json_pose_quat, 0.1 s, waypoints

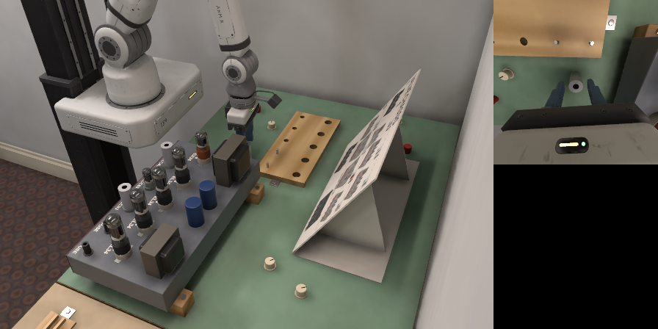R 392 5 58, 0 0 -100, 10 -100 0, 44. Base. Camera 861 -896 795, -36 69 -62, 90 42 -6
{"arm": {"position": [0.392, 0.005, 0.058], "rotation": [0.002, -0.999, -0.049, 0.000], "gripper": 0.044}, "base": [0.000, 0.000, 0.000]}

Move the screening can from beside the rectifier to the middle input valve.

{"arm": {"position": [0.392, 0.005, 0.084], "rotation": [-0.003, -0.999, -0.049, -0.001]}}
